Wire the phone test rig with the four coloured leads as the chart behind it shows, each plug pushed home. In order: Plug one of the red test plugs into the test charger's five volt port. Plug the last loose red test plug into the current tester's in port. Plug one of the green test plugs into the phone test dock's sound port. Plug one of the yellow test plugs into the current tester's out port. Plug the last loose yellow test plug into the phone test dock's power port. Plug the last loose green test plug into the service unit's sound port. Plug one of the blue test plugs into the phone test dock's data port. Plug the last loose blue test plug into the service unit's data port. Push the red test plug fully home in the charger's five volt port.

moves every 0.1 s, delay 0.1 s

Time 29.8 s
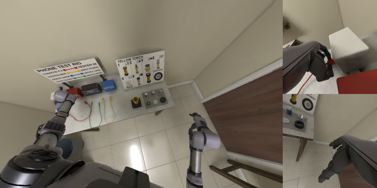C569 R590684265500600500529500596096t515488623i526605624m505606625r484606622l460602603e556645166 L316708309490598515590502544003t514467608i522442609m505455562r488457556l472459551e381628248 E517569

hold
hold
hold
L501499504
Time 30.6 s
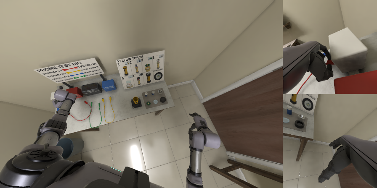C569 R596688271500600500528500596096t515488623i526605624m505606625r484606622l460602603e564649172 L321712312490599514588503547003t513466607i522441609m505455562r488457556l472459551e388632253 E517569

L503497514
L503497512501499500500t508480488i498521485
L503497511
L501497511501501500500
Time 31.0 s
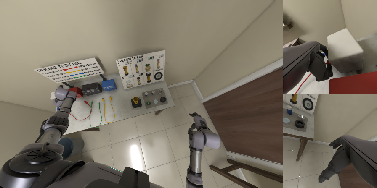C569 R595688270500600500528500596096t515488623i526605624m505606625r484606622l460602603e564649172 L321712314489599513587503550002t512465607i522441610m505455562r488457556l472459551e391631258 E517569

L500497511501503500500
L500497511
hold
hold
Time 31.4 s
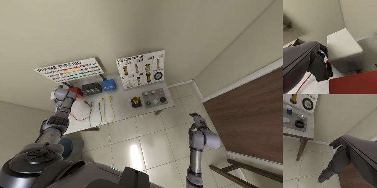C569 R596688270500600500528500596096t515488623i526605624m505606625r484606622l460602603e564649172 L321712314490599513587503548002t512465607i522441610m505455562r488457556l472459551e391631258 E517569

L501497507t506480489
L501498503501502500500
L501499500501503500500
L501500499500503500500
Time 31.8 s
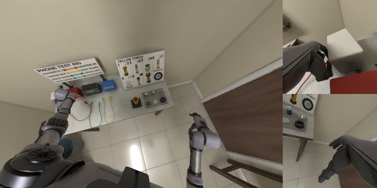C569 R595688271500600500528500596096t515488623i526605624m505606625r484606622l460602603e564649171 L321712313490598514588503547002t512465608i522441610m505455562r488457556l472459551e390632256 E517569

L502500499500502500500
L502501499
hold
hold
L501501500t503489494i499512493
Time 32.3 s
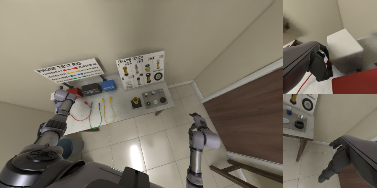C569 R589683265500600500529500596096t515488623i526605624m505606625r484606622l460602603e556645166 L316708311490598515590503544003t513466608i522441610m505455562r488457556l472459551e382628250 E517569

L501501501t500499500i500501500
Lt500501500i500499500
hold
Lt500501500i500499500
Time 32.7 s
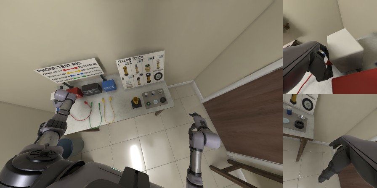C569 R590684265500600500529500596096t515488623i526605624m505606625r484606622l460602603e556645166 L316708311490598514590503544005t512467608i522439610m505455562r488457556l472459551e383628251 E517569

Lt500501500
Lt500505500i500496499m500500501
L500499500t502505500m500501505r500502504l500502504
L500492496t502503500m500502507r500503506l501503505
L501485491t502501500m500502508r500502508l500501504
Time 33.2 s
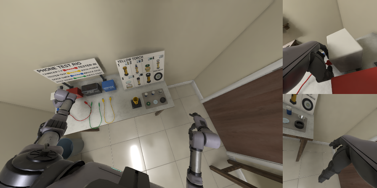C569 R590683265500600500529500596096t515488623i526605624m505606625r484606622l460602603e556645166 L316707311490598515590503544011t514472608i523435609m505457567r488459559l473461554e381627249 E517569

L503484481i500501500m500500506l500501504
L506487474t501500500i500501500m500499504r500500504l500501504
L507492474m500499503
L506495480
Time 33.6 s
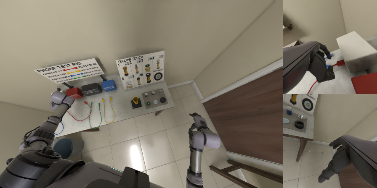C569 R590684265500600500529500596096t515488623i526605624m505606625r484606622l460602603e556645166 L318702303489598515590503544011t515472608i522436609m505457573r489460565l473462558e373623237 E517569

L504497490
L501499497
hold
hold
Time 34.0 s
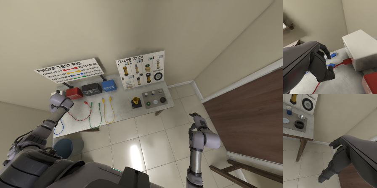C569 R590683265500600500529500596096t515488623i526605624m505606625r484606622l460602603e556645166 L319701299490598515590503544011t515472608i522436609m505456574r489460566l473462559e368619231 E517569

hold
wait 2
L512499502500503500500t501497500i500503500
L527499503500505500500i500502499
L541500504500506500500t501492497i499508496m500500497r500500498l500500498
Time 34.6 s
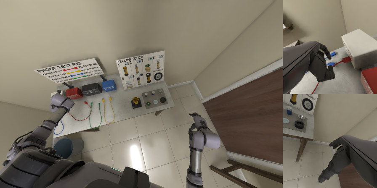C569 R596684263500600500529500596096t515488623i526605624m505606625r484606622l460602603e563645164 L329701296490598515591503542009t516471608i522437609m505456574r489460566l473462559e374620227 E517569

L548500506501508500500t500499500i500501500m500501500r500500501l500500501
L552499507501509500500t500498499i500503499m500500499r500500499l500499500
L552499507500508500500t501493498i500507498m500500498r500500498l500499498
L552499508500508500500t500502501i500499501m500499501r500500501l500500501
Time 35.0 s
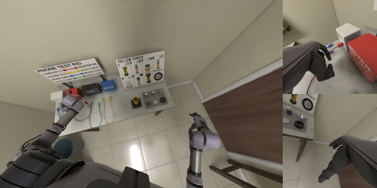C569 R590684265500600500529500596096t515488623i526605624m505606625r484606622l460602603e556645166 L346700302492598517596503529001t516465607i522443607m505457572r489460564l473462558e374627224 E517569

L552500508501509499500t499503502i500496503m500500502l500501501
L552500507501509499500r500500502
L549502506500508500500i500497501
L542513507500507500500
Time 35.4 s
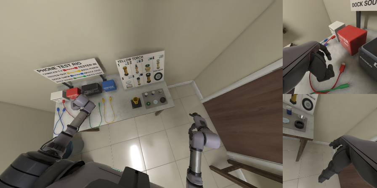C569 R589684265500600500529500596096t515488623i526605624m505606625r484606622l460602603e556645166 L365700305494598518598503518005t515468608i522439610m505457574r489460566l473463559e384634222 E517569

L532525506501505500500
L517529504501503500500
L506525502
L499514501
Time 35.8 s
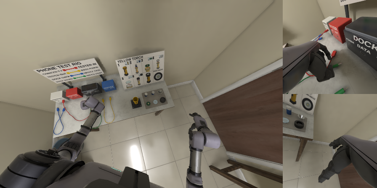C569 R590683265500600500529500596096t515488623i526605624m505606625r484606622l460602603e556645166 L377711308495598519599503512006t515469609i522438610m505457574r489460566l473463559e401644222 E517569

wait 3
L500500500
hold
hold
L499507498500502500500
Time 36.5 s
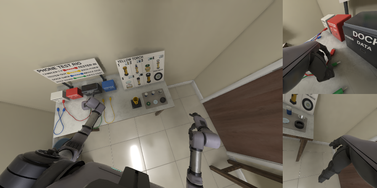C569 R590683265500600500529500596096t515488623i526605624m505606625r484606622l460602603e556645166 L377712308495598519599503512006t515469609i522438610m505457574r489460566l473463559e401644223 E517569

L499513497500503500500
L499514497
L500510499
L500506500
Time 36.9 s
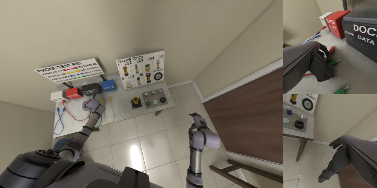C569 R590683265500600500529500596096t515488623i526605624m505606625r484606622l460602603e556645166 L376716307496598519600503509006t515469609i522438610m505457574r489460566l473463559e402644222 E517569

hold
hold
Lt501498501i500502500
Lt500495501i499505500
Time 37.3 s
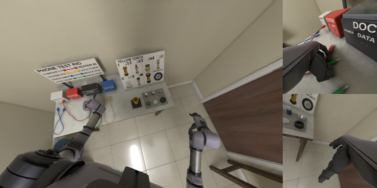C569 R590684265500600500529500596096t515488623i526605624m505606625r484606622l460602603e556645166 L376717307496598519600503509006t515468608i522438610m505457574r489460566l473463559e403644222 E517569

hold
Li499505500
Lt500501500i500501500
Lt501496497i500507496m500500499r500500499l500500499
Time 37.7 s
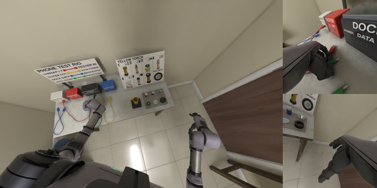C569 R590684265500600500529500596096t515488623i526605624m505606625r484606622l460602603e556645166 L376717307496598519600502509000t515464608i522443610m505457574r489460566l473463559e403644222 E517569

Lt502488494i499513492m500500497r500500497l500500498
Lt503483491i499517489l500500497
Lm500500497r500500497
Lt503486493i499514491m500500497r500500497l500500498
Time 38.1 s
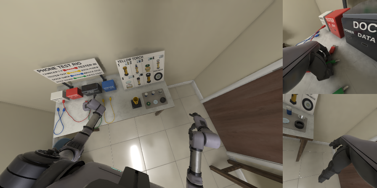C569 R589683265500600500529500596096t515488623i526605624m505606625r484606622l460602603e556645166 L376717307496598519600503510000t514462607i522446608m505457572r489460563l473463557e403644222 E517569

Lt503491496i499509495m500500497l500500498
Lt503493497i500508496m500500497r500500497l500500498
Lt503491496i499509495m500500497r500499497l500500498
Lt503489495i499511493m500500497l500499498
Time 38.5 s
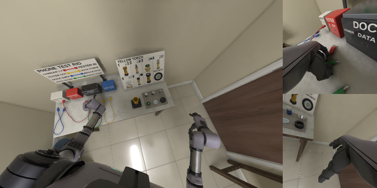C569 R590683265500600500529500596096t515488623i526605624m505606625r484606622l460602603e556645166 L376717307496598519600503510000t514462607i522446609m505456568r489460561l473463555e403644222 E517569

Lt504487494i499513492m500500497r500499497l500499498
Lt504485493i499515491m500500497r500499498l500499498
Lt505484492i499516490m500499498r500499498
Li499516489m500499498r500499499l500499499
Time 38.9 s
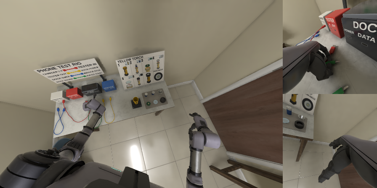C569 R590684265500600500529500596096t515488623i526605624m505606625r484606622l460602603e556645166 L376717307496598519600503510000t514462607i522446609m505456565r488458557l473462552e403644222 E517569

Lt505483491r500499499
Lm500499499l500499499
L500500499
L500493499
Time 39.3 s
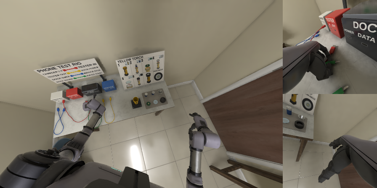C569 R590684265500600500529500596096t515488623i526605624m505606625r484606622l460602603e556645166 L376717307496598519600503510000t513462607i521446609m505455563r488457556l472461551e403644222 E517569

L500485499t505485492i499515490l500499500
L498483498500497500500t504490496i499511494
L497487496500493499500t504493497i500508496
L496493493500490499500
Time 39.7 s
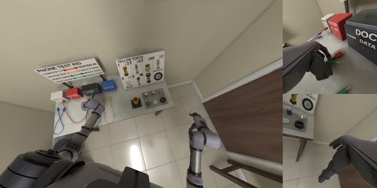C569 R590683265500600500529500596096t515488623i526605624m505606625r484606622l460602603e556645166 L376712306495598519599502513000t513462608i521446610m505455562r488457556l472460551e400643221 E517569

L495498491500489499500
L495500491500489500500
L495500491500489500500
L495500491500489499500
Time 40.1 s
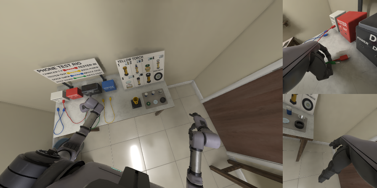C569 R590683265500600500529500596096t515488623i526605624m505606625r484606622l460602603e556645166 L374711302493598519596501528000t513462608i521446610m505455562r488457556l472460551e399643221 E517569

L495500491500489499500
L495500491500489499500
L495500491500488500500
L495500491500488500500
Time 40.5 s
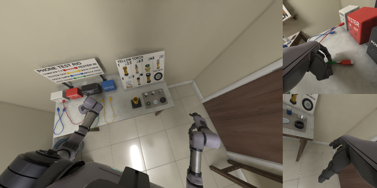C569 R590683265500600500529500596096t515488623i526605624m505606625r484606622l460602603e556645166 L372711298492598518590500544000t513462608i521446610m505455562r488457556l472460551e397642222 E517569

L496501491500489499500
L495500491500489499500
L495500491500489499500
L496503492500490499500
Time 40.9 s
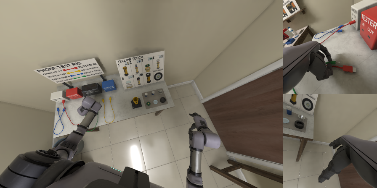C569 R590683265500600500529500596096t515488623i526605624m505606625r484606622l460602603e556645166 L369711294489598517581499558000t513462608i521446610m505455562r488457556l472460551e395641223 E517569

L496506493499491499500
L498509496499494500500
L499510499
L501511500
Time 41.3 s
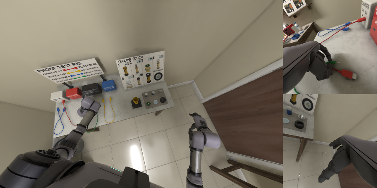C569 R589683265500600500529500596096t515488623i526605624m505606625r484606622l460602603e556645166 L368714292488598515574499567000t513462608i521446610m505455562r488457556l472460551e395641224 E517569

L501510500
L500507500
hold
Lt504490496i499510494
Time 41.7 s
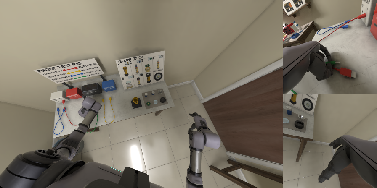C569 R590684265500600500529500596096t515488623i526605624m505606625r484606622l460602603e556645166 L368717292488598515574499567000t513462607i521446610m505455562r488457556l472460551e397642225 E517569

Lt504488495i499512493
Li499512492
Lt504492497i500508495m500501503r500501502l500501502
L500502499500500500500t503500499i500499498m500502507r500501505l501502505
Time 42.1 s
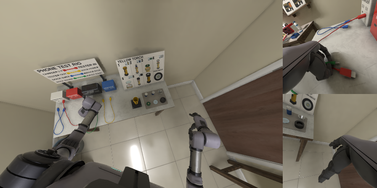C569 R590684265500600500529500596096t515488623i526605624m505606625r484606622l460602603e556645166 L368717292488598515574499567000t513462607i521446609m505455563r488457556l472460551e397642225 E517569

Lt503506501i501493500m500501507r500502509l500501506
Lt503507501i501492500m500501508r500502508l501502506
Lt503507502i501493501m500500506r500501505l500501504
Lt501507503i500497501
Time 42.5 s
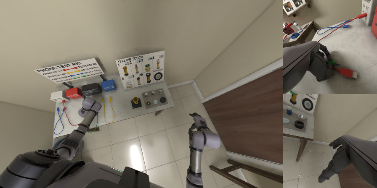C569 R590684265500600500529500596096t515488623i526605624m505606625r484606622l460602603e556645166 L368717292489598515574498567002t515465606i522439609m505457572r489460565l473462558e397642225 E517569

Lt501506503i500500501r500500501
Li500501500
Lt500505503
Lt500505503
Lt500505504
hold
L501502501t499505504
L501501501
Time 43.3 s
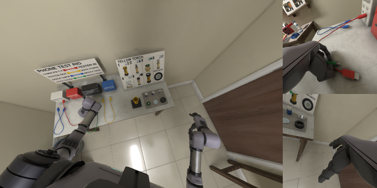C569 R596684263500600500529500596096t515488623i526605624m505606625r484606622l460602603e563645164 L374717289488598515574498567005t516468608i522438610m505457574r489460566l473462559e403642222 E517569

L501496501
L501491501t499506503
L501489500t500503501
L500489500t500497498
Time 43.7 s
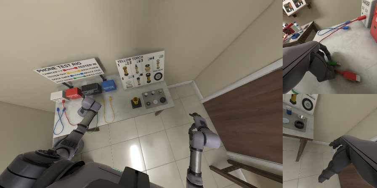C569 R590683265500600500529500596096t515488623i526605624m505606625r484606622l460602603e556645166 L368714292489598515574498567010t515473611i522438610m505457574r489460566l473462559e396641225 E517569

L500493500
Lt500496498
hold
Lt500499499
hold
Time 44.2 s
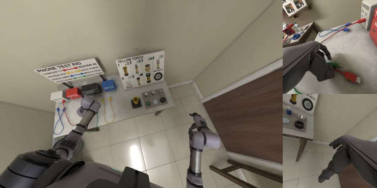C569 R590683265500600500529500596096t515488623i526605624m505606625r484606622l460602603e556645166 L368712292488598515574499567006t515469609i522438610m505457574r489460566l473462559e394641224 E517569

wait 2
L499487500
L500475500500501500500t500502500i500498500
L500471503500505500500t500503500i500497500
L502475507500510500500
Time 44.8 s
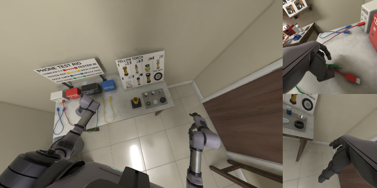C569 R589683265500600500529500596096t515488623i526605624m505606625r484606622l460602603e556645166 L368707292488598515575499566007t515469608i522438610m505457574r489460566l473462559e391639223 E517569

L503485510500514500500
L503494512500517501500
L503500512500517501500
L503501512500518501500
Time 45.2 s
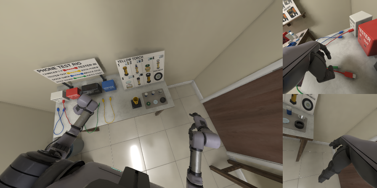C569 R590683265500600500529500596096t515488623i526605624m505606625r484606622l460602603e556645166 L369699296491598517586499551010t515472608i522435610m505457574r489460566l473462559e388637221 E517569

L503500512500518501500
L503500513500518500500
L503500513500517500500
L503503512500517501500
